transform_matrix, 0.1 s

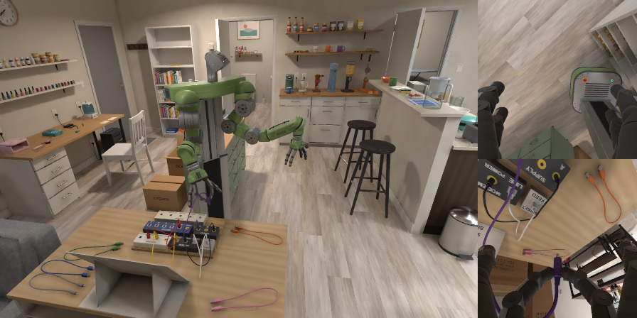R 414 -322 1062, 51 5 -86, 12 98 14, 126, tips 18 -83 143, 18 83 143, -18 11 147, -18 -12 147. L 363 385 1023, 0 0 -100, 0 -100 0, 126, tips 18 74 147, 18 -74 147, -18 -74 147, -18 74 147. Base. Camera 1382 -831 1775, -73 54 -43, 61 79 -4
right matrix: -0.849 0.124 0.514 0.414 0.176 0.983 0.055 -0.322 -0.498 0.137 -0.856 1.062; gripper: 0.126; thumb: 0.018 -0.083 0.143; index: 0.018 0.083 0.143; middle: -0.018 0.011 0.147; ring: -0.018 -0.012 0.147
left matrix: 1.000 0.000 -0.002 0.363 0.000 -1.000 0.000 0.385 -0.002 0.000 -1.000 1.023; gripper: 0.126; thumb: 0.018 0.074 0.147; index: 0.018 -0.074 0.147; middle: -0.018 -0.074 0.147; ring: -0.018 0.074 0.147
base: 0.000 0.000 0.000

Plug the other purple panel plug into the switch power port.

right matrix: -0.840 0.009 0.543 0.366 0.021 1.000 0.017 -0.353 -0.542 0.026 -0.840 1.030; index: 0.018 0.082 0.143; middle: -0.018 -0.004 0.141; ring: -0.018 0.004 0.141
left matrix: 1.000 -0.001 -0.001 0.363 -0.001 -1.000 0.001 0.385 -0.001 -0.001 -1.000 1.023
